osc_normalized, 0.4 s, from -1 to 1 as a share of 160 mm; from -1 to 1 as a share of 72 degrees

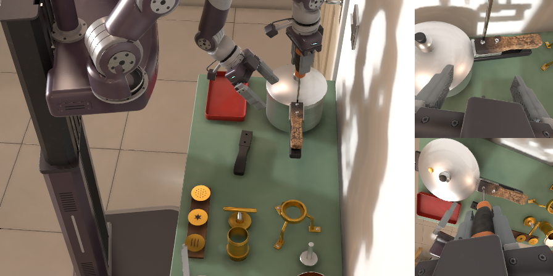R 513 -42 302, 0 0 -100, 32 -95 0, 30. L 434 -11 177, 66 -35 -67, -47 -88 -1, 94. Base. Camera 185 -1315 1534, 4 65 -76, 100 -9 -2

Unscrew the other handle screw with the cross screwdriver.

[0.012, 0.007, -0.001, 0.001, -0.004, -0.694, 0.56, 0.000, 0.000, 0.000, 0.000, 0.000, 0.000, -1.00, 0.000, 0.000, 0.000]
